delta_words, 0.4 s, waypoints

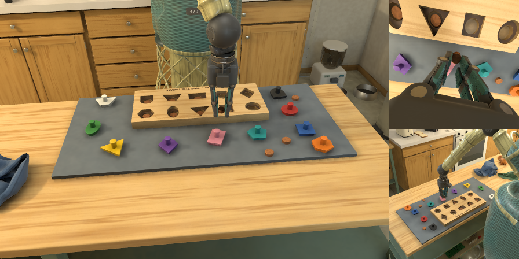R 65 546 834, 0 100 0, 100 0 -5, 19. Base. Camera 645, -1 60 80, 100 2 0

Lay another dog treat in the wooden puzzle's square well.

R right 21 down 24 away 65 tipaway 0 close 1
